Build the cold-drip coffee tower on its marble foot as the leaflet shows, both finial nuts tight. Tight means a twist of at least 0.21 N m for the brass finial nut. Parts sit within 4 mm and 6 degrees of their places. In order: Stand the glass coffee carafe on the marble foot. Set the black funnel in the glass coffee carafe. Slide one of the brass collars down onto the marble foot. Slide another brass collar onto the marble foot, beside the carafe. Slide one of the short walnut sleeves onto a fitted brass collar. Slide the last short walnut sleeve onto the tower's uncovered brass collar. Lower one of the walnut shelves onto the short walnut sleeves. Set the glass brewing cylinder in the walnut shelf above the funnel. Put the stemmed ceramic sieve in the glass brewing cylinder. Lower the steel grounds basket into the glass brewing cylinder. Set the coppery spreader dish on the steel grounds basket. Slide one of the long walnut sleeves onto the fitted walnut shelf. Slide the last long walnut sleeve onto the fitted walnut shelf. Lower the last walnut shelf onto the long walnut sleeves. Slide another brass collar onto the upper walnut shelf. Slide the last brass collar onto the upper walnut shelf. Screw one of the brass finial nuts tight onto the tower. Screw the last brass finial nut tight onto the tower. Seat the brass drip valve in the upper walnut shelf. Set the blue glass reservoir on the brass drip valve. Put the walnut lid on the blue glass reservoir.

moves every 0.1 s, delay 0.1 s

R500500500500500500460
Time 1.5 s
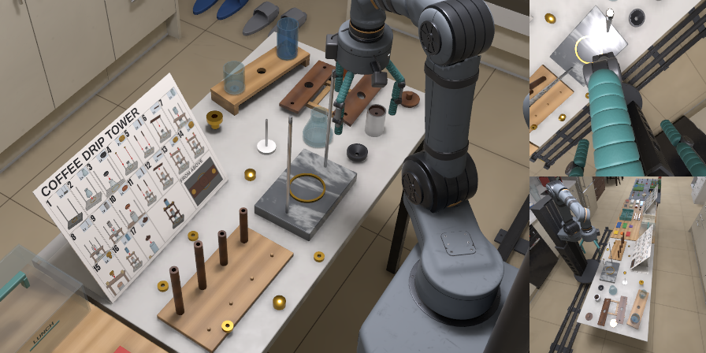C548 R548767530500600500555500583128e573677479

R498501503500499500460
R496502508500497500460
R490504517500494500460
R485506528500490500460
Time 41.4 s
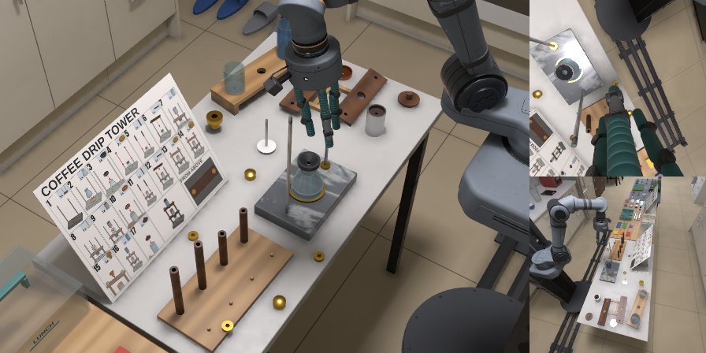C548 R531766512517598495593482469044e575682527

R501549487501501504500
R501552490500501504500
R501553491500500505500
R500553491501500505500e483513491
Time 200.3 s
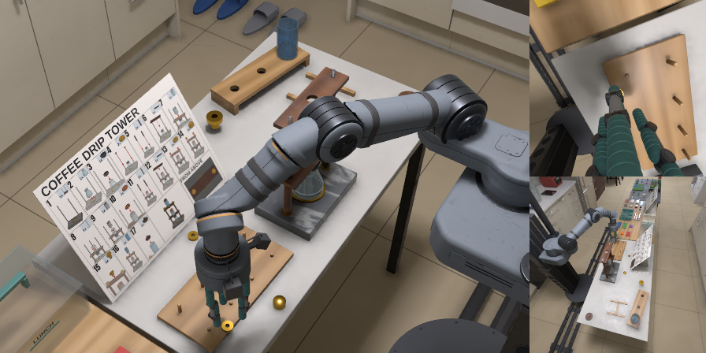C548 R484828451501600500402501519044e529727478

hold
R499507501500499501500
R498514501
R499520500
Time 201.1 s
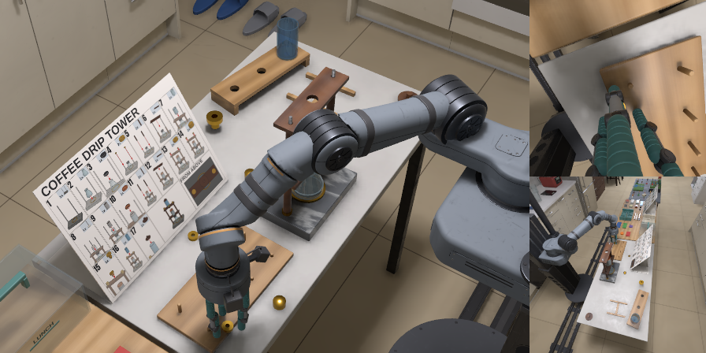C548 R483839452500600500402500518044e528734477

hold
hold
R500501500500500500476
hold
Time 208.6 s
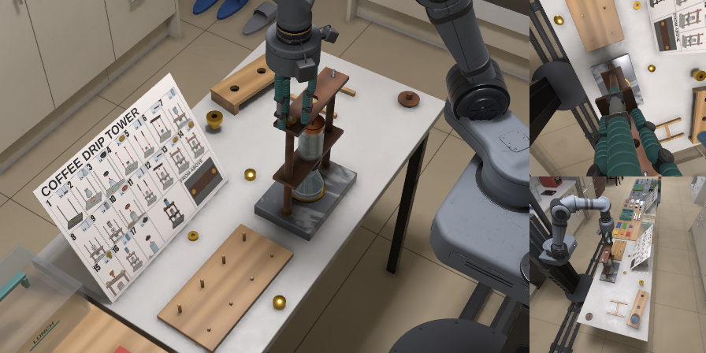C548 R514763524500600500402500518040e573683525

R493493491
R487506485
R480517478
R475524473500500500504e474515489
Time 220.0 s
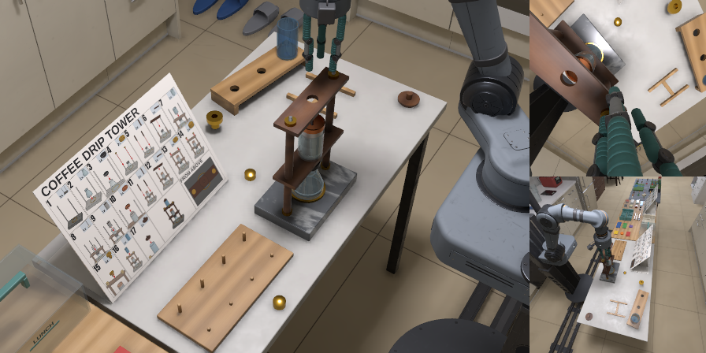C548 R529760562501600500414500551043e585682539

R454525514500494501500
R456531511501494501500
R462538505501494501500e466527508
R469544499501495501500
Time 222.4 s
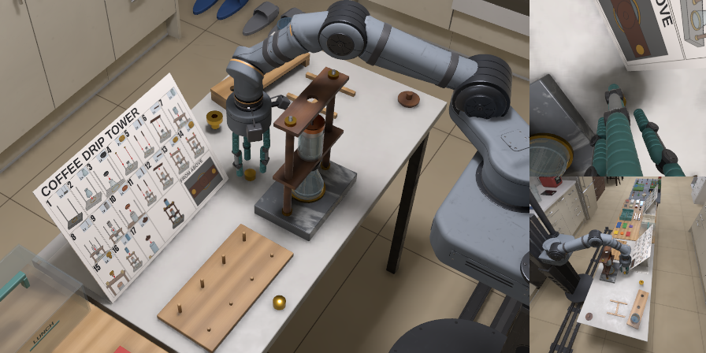C548 R493836557500600499405501530048e540727544

R500516500
R500512500
R500507500
hold
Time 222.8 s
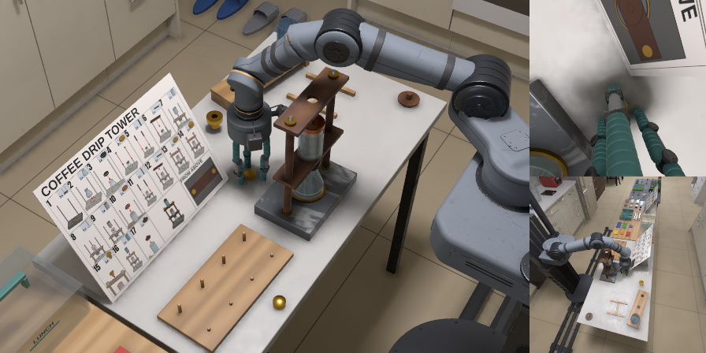C548 R493842557500600499405501530048e538732545

hold
R500500500500500500475
hold
hold
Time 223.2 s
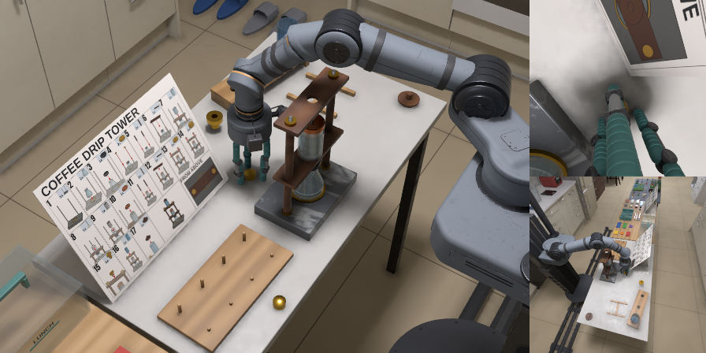C548 R493842557500600500405500531045e538732545

hold
hold
hold
hold
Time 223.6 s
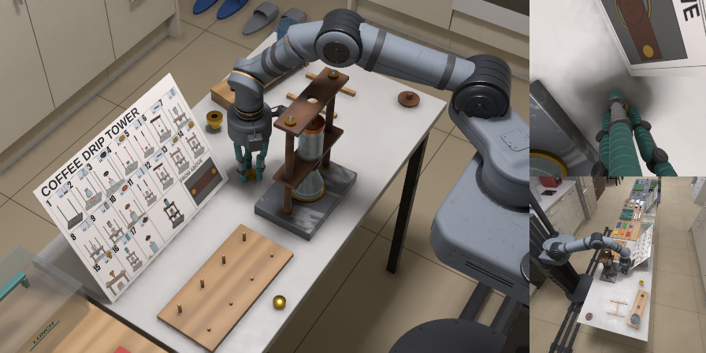C548 R493842557500600500405500530027e538732545

R500500500500500500493
R500499500500500500504
R500494500
R500489500
R500486500
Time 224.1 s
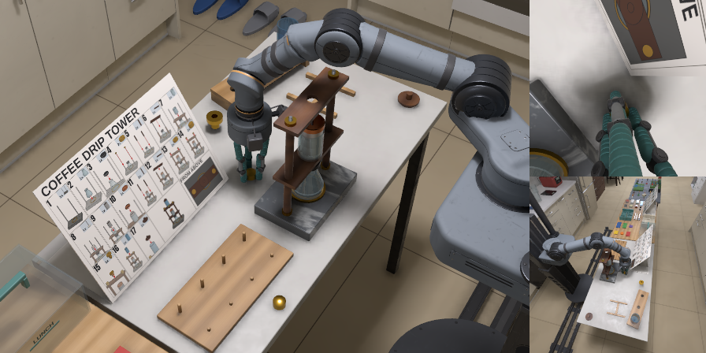C548 R493842557500600500405500530027e539731544

R501486500
R500491500
hold
hold
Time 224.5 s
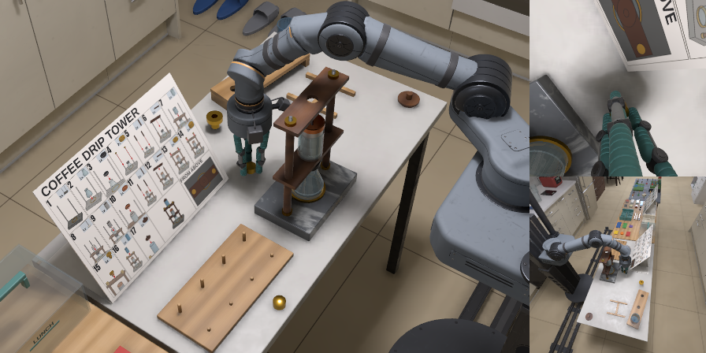C548 R494836557500600500405500530027e540727544

hold
R500494499500499500500
R499487497500498501500
R498476493500497500500
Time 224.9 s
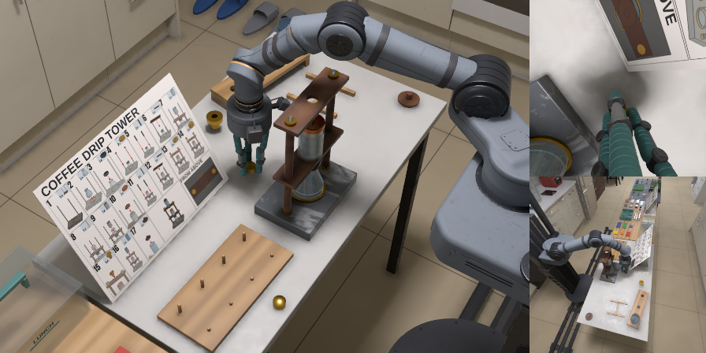C548 R493836557500600500405500530027e540727544

R497466490500496499500
R495457488500495499500
R495453487500494500500
R496451486500494500500e508475489
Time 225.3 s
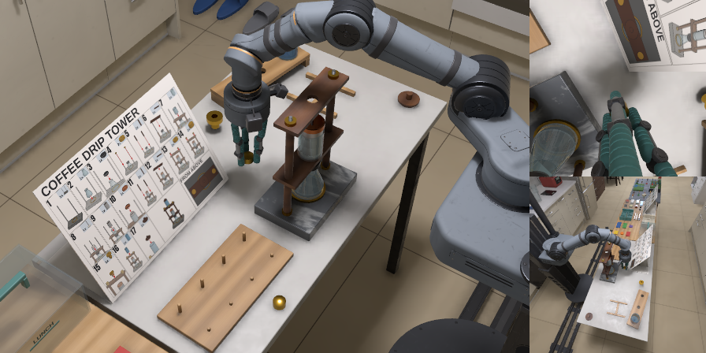C548 R492822553500600500403500524027e542718541

R496451486500494499500e507479489
R495451486500494499500
R495452486500494499500
R498452484500494499500
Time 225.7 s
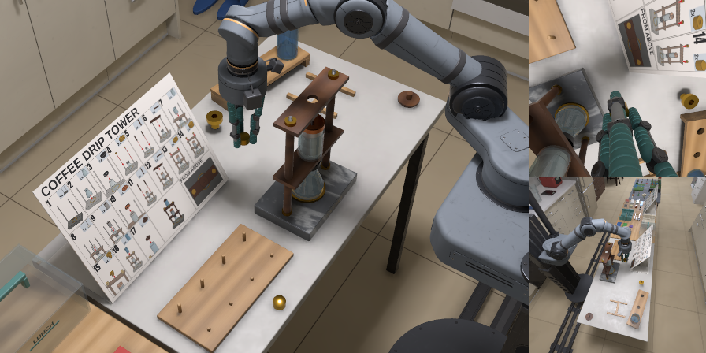C548 R490800547499600500401499515027e545707536

R501452482500493500500
R506454479500492500500
R512457477500492499500
R518461474500491499500
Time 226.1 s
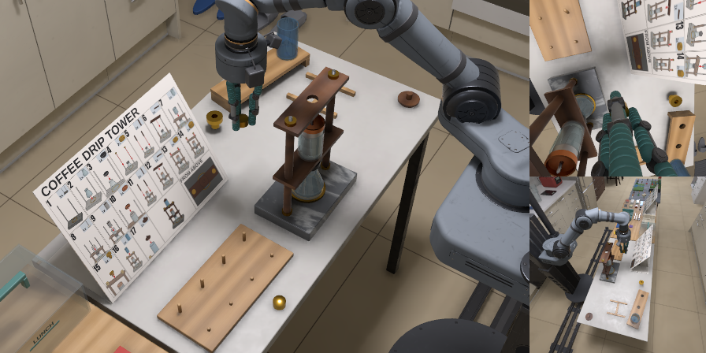C548 R490779539499600500400499505027e549698531

R522465471500490499500
R526468469500490499500
R529472469500491499500
R528476471499491499500
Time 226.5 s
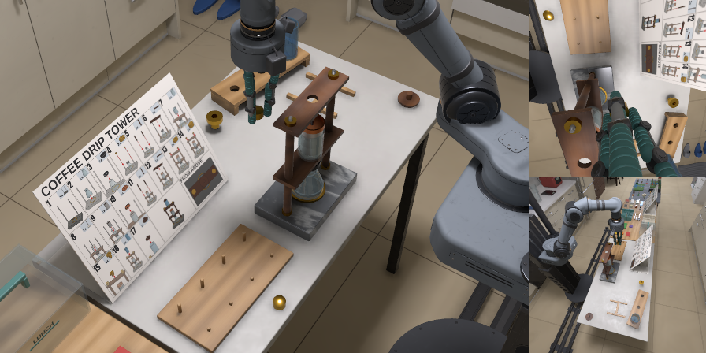C548 R499763528499600501400499491027e559688524

R524480476499492499500
R517486483500495498500
R510492489500497498500
R504497495
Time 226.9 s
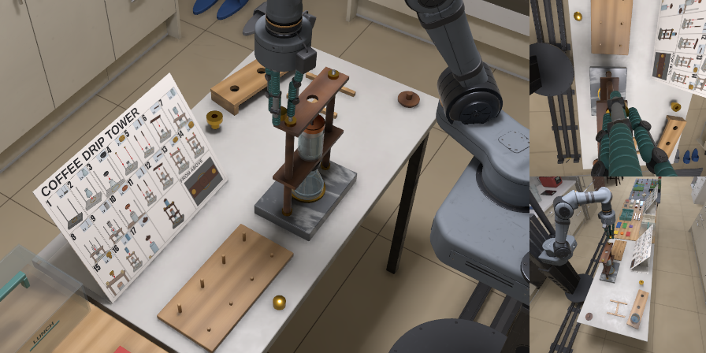C548 R510754517499600500402499480027e569682521

R501499499
hold
R500500500
hold
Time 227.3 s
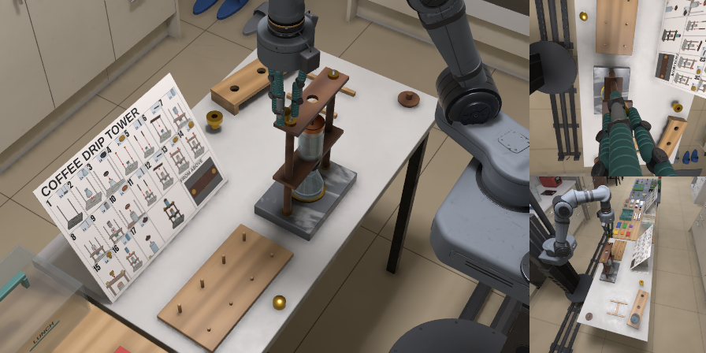C548 R511753516500600500402500479027e569682520

R502502503
R504504507
R506507513
R508509516
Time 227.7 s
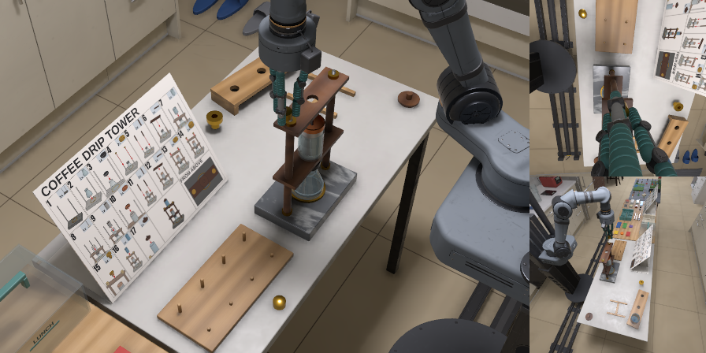C548 R512755518500600500402500479027e570682521

R507507514
R505505509
R503505504
R501506501
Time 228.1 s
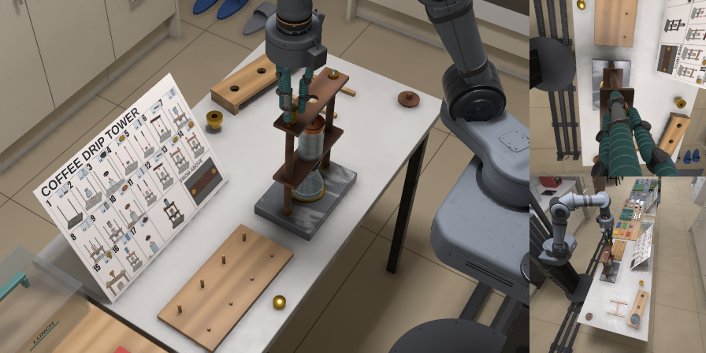C548 R514758523500600500402500479027e573682524

R500507500
R500507501
R500506500
R500505500
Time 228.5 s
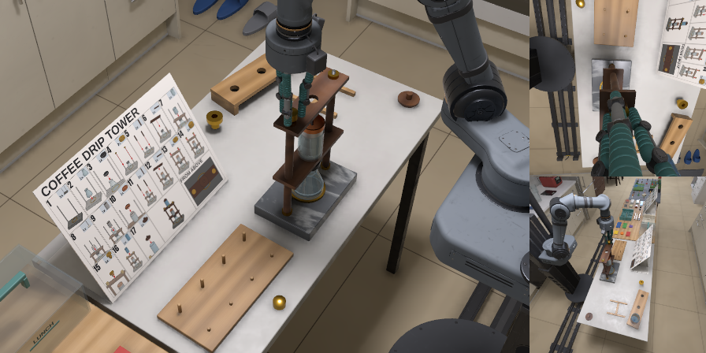C548 R514761523500600500402500479027e573682524

hold
R500503500500500500500
hold
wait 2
R500502500500503500500
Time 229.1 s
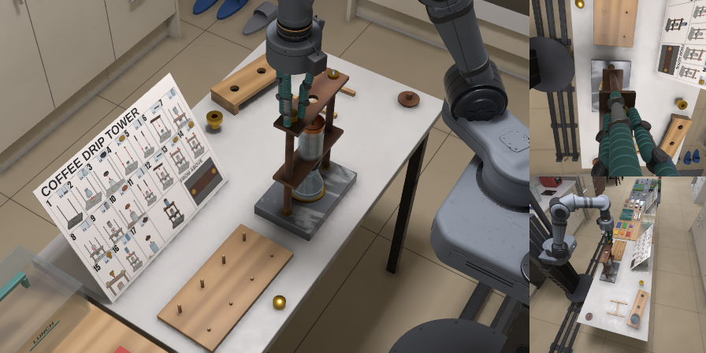C548 R514761523500600500402500479027e573682524

R500502500500522500500e501503502
R500502500500543500500
R500502500499553500500
R500502500499554500500
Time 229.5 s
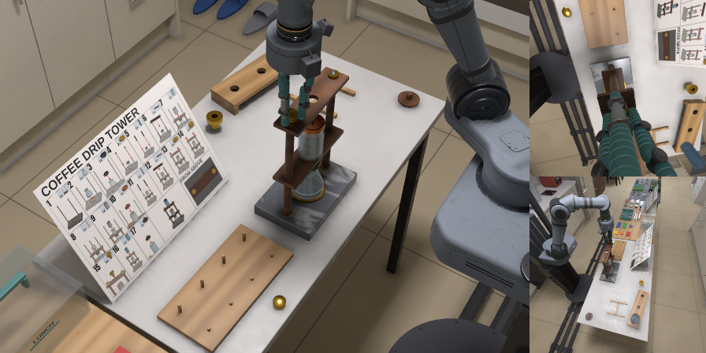C548 R514761523500600500401500511027e574683524

R500502500499554500500
R500502500499554499500
R500502500499554499500
R500502500499555500500
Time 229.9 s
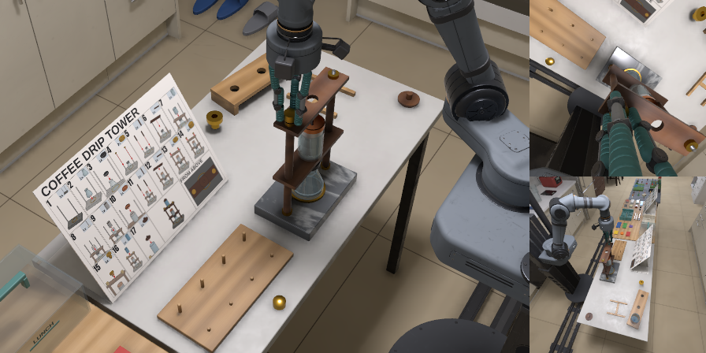C548 R514761523500600500439500580027e574682524

R500502500500555500500
R500502500499554499500
R500502500499554500500
R500502500500555500500
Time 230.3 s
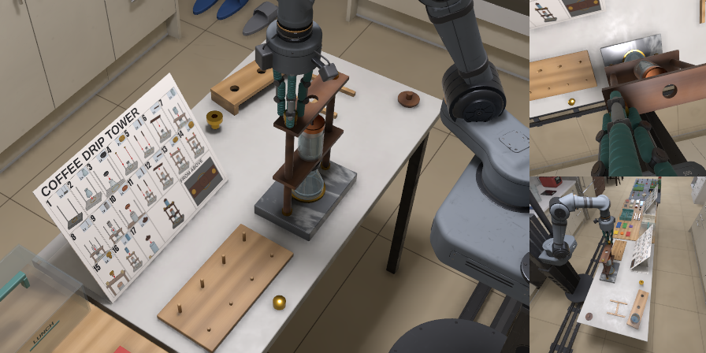C548 R514761523500600500516500599027e573682524

R500501500500555500500e500502502
R500501500499554500500
R500501500499554500500
R500501500499554500500
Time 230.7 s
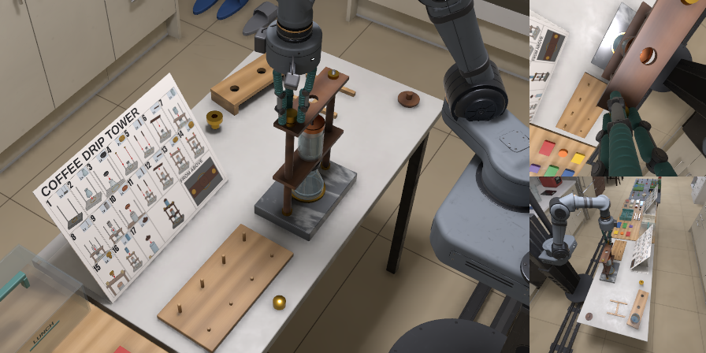C548 R514761523500600500583500556027e574682524

R500501500500554500500
R500501500500554499500
R500501500499554499500
R500501500499554500500
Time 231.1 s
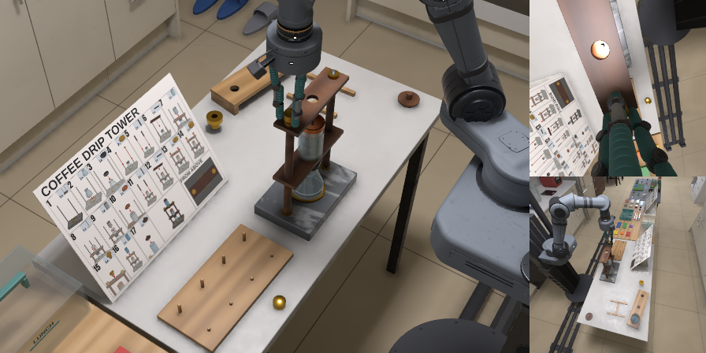C548 R514761523500600500597500477027e573681524

R500501500500554500500
R500501500500554499500
R500501500499554499500
R500501501500552500500
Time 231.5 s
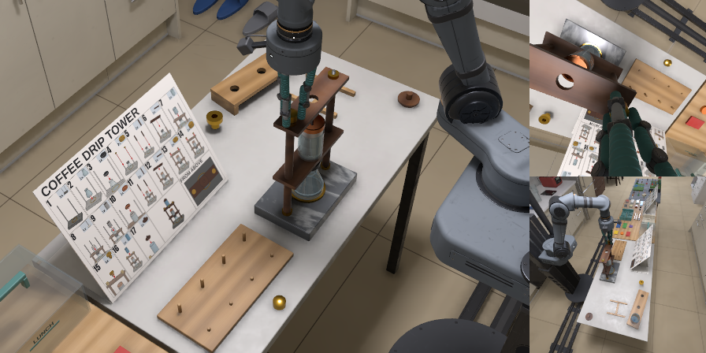C548 R514761523500600500550500414027e573681523

R500501500500542500500
R500500500500530500500
R500499500500516500500
R500497501
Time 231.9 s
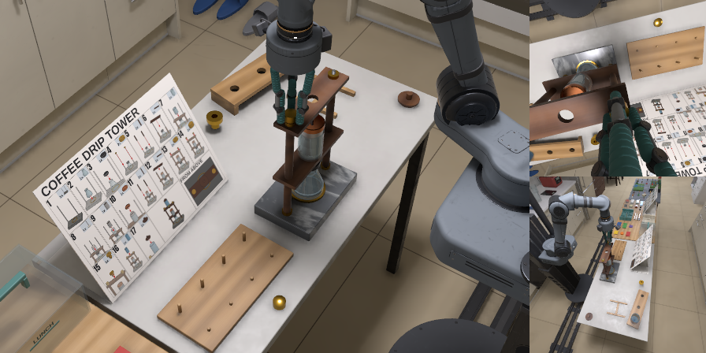C548 R514761523500600500489500401027e574680522

R500497501500501500500
hold
hold
R500498500
R500500500500500500510
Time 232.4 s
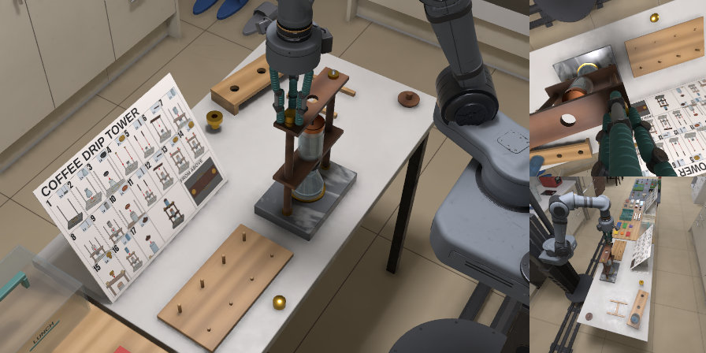C548 R514761523500600500484500401027e574680522

R500500500500500500508
hold
R500501500
R500501500500496500500
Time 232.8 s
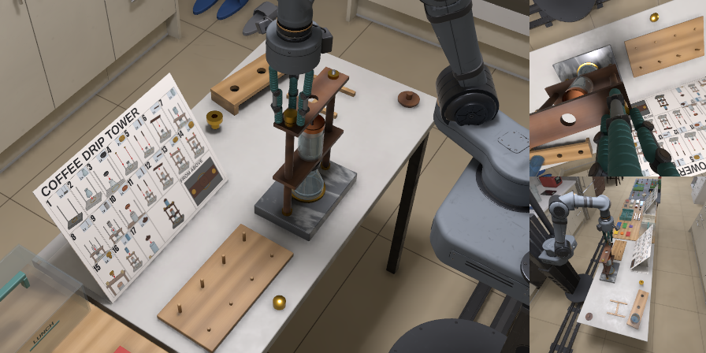C548 R514761523500600500484500401035e573680522

R500501500500478500500
R500500500500459500500
R500500500500450500500
R500500500500448500500
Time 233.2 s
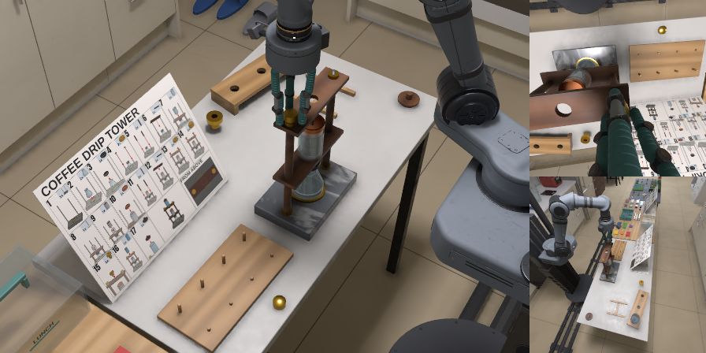C548 R514762523500600500516500401035e573680522

R500500500500448501500
R500500500500449501500e502503504
R501500500500449500500
R501500500500448500500
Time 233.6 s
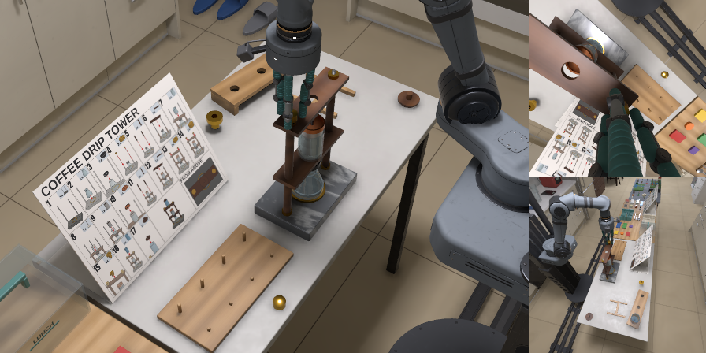C548 R514762523500600500581500441035e573681523

R500500500500448500500
R500500500500449500500
R500500500500449501500
R500500500500448501500
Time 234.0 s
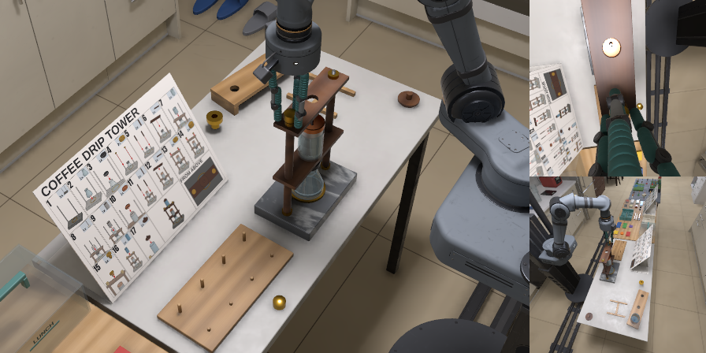C548 R514762523500600500599500516035e573682524

R500500500500448500500
R500500500501449500500
R500500500501449500500
R500500500500448500500
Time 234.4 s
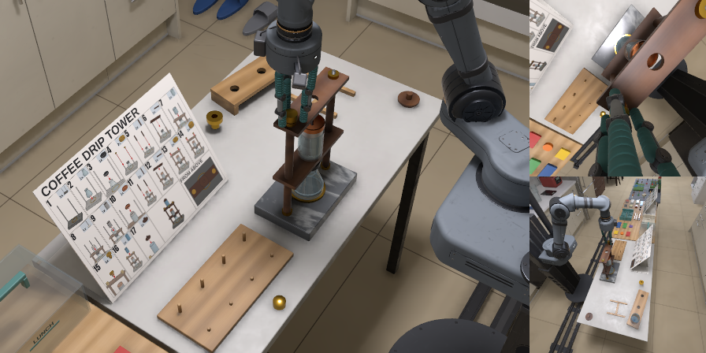C548 R514762523500600500559500581035e574682524

R500500500500448500500
R500500500500449500500
R500500500500449500500
R500500500500449500500
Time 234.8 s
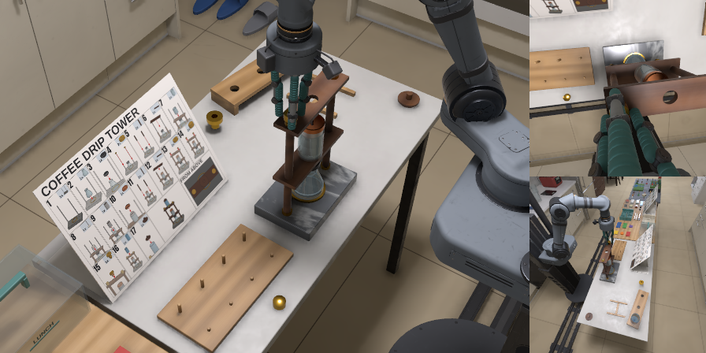C548 R514762523500600500485500599035e574682524

R500500500500448500500
R500500500500448500500
R500500500501449500500
R500500500501449500500
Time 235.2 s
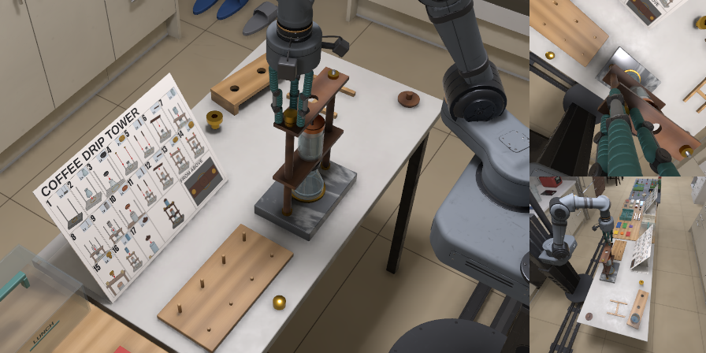C548 R515762523500600500419500559035e574682524

R500500500500448500500
R499500500500448500500
R500500500500449500500
R500500500500450500500e501503502
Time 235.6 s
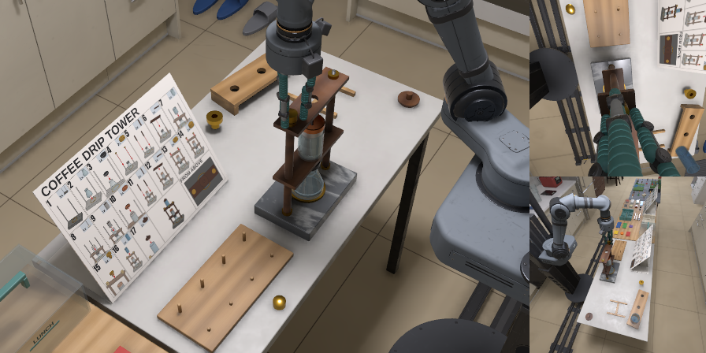C548 R514762524500600500401500485035e573682524

R500500500500459501500
R500500500500471501500
R500500500500485500500
R500500500500495500500
